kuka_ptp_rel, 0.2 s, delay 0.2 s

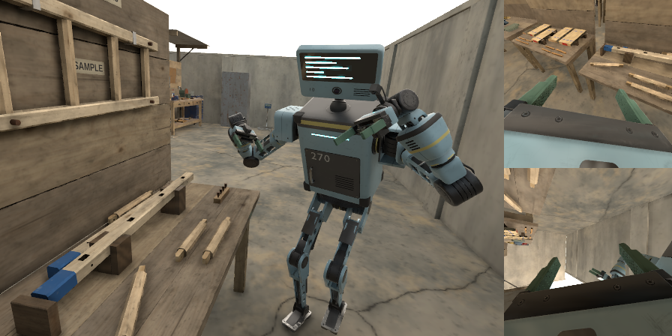R joints 15 46 45 139 -68 85 -41, 333 -297 362, 41 79 -45, -91 34 -23, 110. L joints 93 45 -26 122 -119 87 8, 551 218 506, 80 -37 -46, -55 -77 -33, 110. Torso joints 411. Base. Camera 1341 473 620, -77 -58 -27, -61 79 6

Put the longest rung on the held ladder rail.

R: PTP_REL {A1 0.13, A2 0.19, A3 -0.30, A4 0.11, A5 -0.16, A6 -0.23, A7 0.22}
L: PTP_REL {A1 -0.21, A2 0.17, A3 0.15, A4 -0.12, A5 0.12, A6 -0.21, A7 -0.20}
SET_base({forward 61.6, left 11.4, turn_left -2.90})
